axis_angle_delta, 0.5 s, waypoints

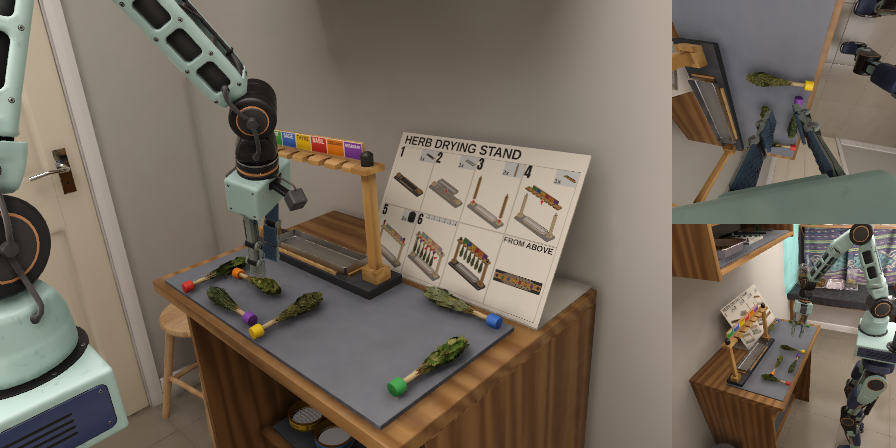R 425 88 149, 12 31 -94, -92 -32 -23, 33. Base. Camera -26 -653 529, 60 72 -36, 74 -67 -10

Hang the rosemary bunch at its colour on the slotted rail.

position: -2.4 2.5 -7.7; rotation: 0.11 0.58 -0.80 24.4
